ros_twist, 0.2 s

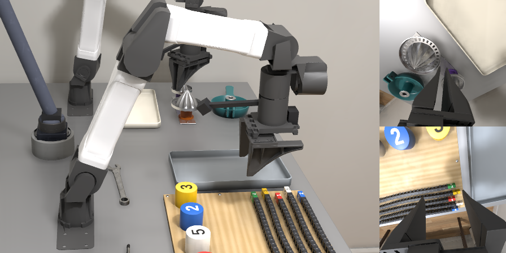R 397 -295 120, 3 2 -100, 3 100 2, 75. L 321 219 78, 0 2 -100, -58 82 1, 11. Camera 100 -1377 709, 15 89 -42, 99 -14 5

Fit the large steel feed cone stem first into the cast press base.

right_twist: {linear: {x: 0.000, y: 0.000, z: 0.000}, angular: {x: 0.00, y: 0.00, z: 0.00}}
right_gripper: {position: 0.075}
left_twist: {linear: {x: -0.002, y: -0.032, z: -0.046}, angular: {x: -0.04, y: 0.02, z: -0.03}}
left_gripper: {position: 0.011}
